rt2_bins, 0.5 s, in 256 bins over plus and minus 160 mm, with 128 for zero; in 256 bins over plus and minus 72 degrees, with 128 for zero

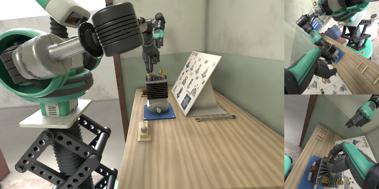R 389 127 214, 0 0 -100, 22 98 0, 20, tips 14 30 125, 24 64 126, 6 64 125, -10 40 66, -21 39 59. L 442 345 282, 0 -1 -100, 34 94 0, 20, tips 15 -30 124, 24 -65 126, 7 -64 125, -10 -40 66, -21 -39 59. Base. Camera 374 -680 347, -4 95 -30, 100 1 -9

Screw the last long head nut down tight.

0 129 129 127 127 128 231 242 128 136 127 127 122 127 128 123 128 128 128 128 128 128 128 128 128 128 128 128 128 202 128 128 128 128 128 128 128 128 128 128 128 128 128 128 128 128 128 128
